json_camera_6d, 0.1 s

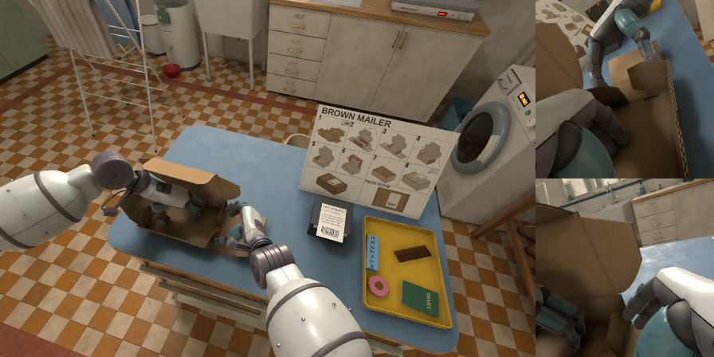R -130 142 749, -73 22 64, 30 -75 59, 84, tips 20 5 153, 29 111 154, 6 109 154. L -277 121 787, -4 61 79, -99 9 -12, 70, tips 21 -13 153, 30 -105 154, 6 -102 154. Base. Camera 730, 5 -61 -79
{"right": {"position": [-0.130, 0.142, 0.749], "rotation": [-0.612, -0.627, -0.482, 0.298, -0.747, 0.594], "gripper": 0.084, "thumb": [0.020, 0.005, 0.153], "index": [0.029, 0.111, 0.154], "middle": [0.006, 0.109, 0.154]}, "left": {"position": [-0.277, 0.121, 0.787], "rotation": [0.141, 0.787, -0.600, -0.989, 0.085, -0.121], "gripper": 0.070, "thumb": [0.021, -0.013, 0.153], "index": [0.030, -0.105, 0.154], "middle": [0.006, -0.102, 0.154]}, "base": [0.000, 0.000, 0.000]}

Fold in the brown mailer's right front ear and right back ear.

{"right": {"position": [-0.139, 0.141, 0.755], "rotation": [-0.611, -0.627, -0.482, 0.293, -0.746, 0.598], "gripper": 0.086, "thumb": [0.022, 0.001, 0.152], "index": [0.030, 0.107, 0.154], "middle": [0.006, 0.109, 0.154]}, "left": {"position": [-0.279, 0.130, 0.799], "rotation": [0.144, 0.786, -0.602, -0.988, 0.082, -0.129], "gripper": 0.068, "thumb": [0.021, -0.017, 0.152], "index": [0.030, -0.107, 0.154], "middle": [0.006, -0.104, 0.155]}, "base": [0.000, 0.000, 0.000]}
